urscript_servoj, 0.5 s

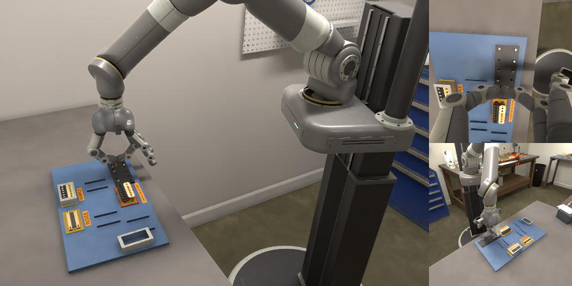R joints -23 50 -33 95 22 53 122, 655 -3 941, 3 1 -100, -95 -30 -3, 0, tips 0 -11 158, 30 108 170, 0 9 160, -30 99 174. Torso joints 854. Base. Camera 514 965 1566, -13 -85 -51, -99 12 4
servoj([-0.4006, 0.8652, -0.5688, 1.6494, 0.3851, 0.9185, 2.1372])
rq_move(255)
set_thumb([0.000, -0.011, 0.158])
set_index([0.030, 0.108, 0.170])
set_middle([0.000, 0.009, 0.160])
set_ring([-0.030, 0.099, 0.174])
set_torso([0.854])
set_base([0.000, 0.000, 0.0000])

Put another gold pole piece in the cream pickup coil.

servoj([-0.5670, 0.8163, -0.5731, 1.7723, 0.4429, 0.8285, 2.2632])
set_thumb([0.000, 0.000, 0.150])
set_index([0.030, 0.101, 0.174])
set_middle([0.000, -0.009, 0.148])
set_ring([-0.030, 0.095, 0.176])
set_base([0.000, 0.000, -0.0002])
